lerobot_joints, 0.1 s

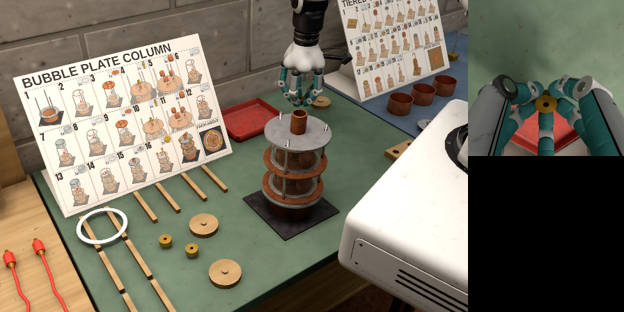R joints 35 54 85 0 42 -98, 555 -343 107, -1 1 -100, 45 89 0, 20, tips 0 -18 146, 18 -6 146, 11 15 147, -11 15 147, -17 -5 146. Torso joints 813. Base. Camera 38 544 679, 51 -62 -60, -77 -64 0
{"j1.pos": 34.9, "j2.pos": 53.7, "j3.pos": 85.1, "j4.pos": 0.3, "j5.pos": 41.9, "j6.pos": -98.1, "grip.pos": 13, "thumb_x.pos": 0.0, "thumb_y.pos": -18.0, "thumb_z.pos": 146.3, "index_x.pos": 17.6, "index_y.pos": -6.0, "index_z.pos": 146.4, "middle_x.pos": 10.6, "middle_y.pos": 14.8, "middle_z.pos": 146.9, "ring_x.pos": -10.9, "ring_y.pos": 14.9, "ring_z.pos": 146.8, "little_x.pos": -17.3, "little_y.pos": -5.3, "little_z.pos": 146.4, "t1.pos": 813.5, "forward.pos": 0.0, "left.pos": 0.0, "turn_left.pos": 0.0}

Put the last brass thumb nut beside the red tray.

{"j1.pos": 34.9, "j2.pos": 60.0, "j3.pos": 82.1, "j4.pos": 0.1, "j5.pos": 38.2, "j6.pos": -96.8, "grip.pos": 4, "thumb_x.pos": 0.0, "thumb_y.pos": -11.9, "thumb_z.pos": 143.4, "index_x.pos": 8.8, "index_y.pos": -4.3, "index_z.pos": 142.3, "middle_x.pos": 4.6, "middle_y.pos": 6.0, "middle_z.pos": 141.7, "ring_x.pos": -5.0, "ring_y.pos": 6.7, "ring_z.pos": 142.0, "little_x.pos": -9.1, "little_y.pos": -1.6, "little_z.pos": 142.2, "t1.pos": 813.5, "forward.pos": 0.0, "left.pos": 0.0, "turn_left.pos": 0.0}
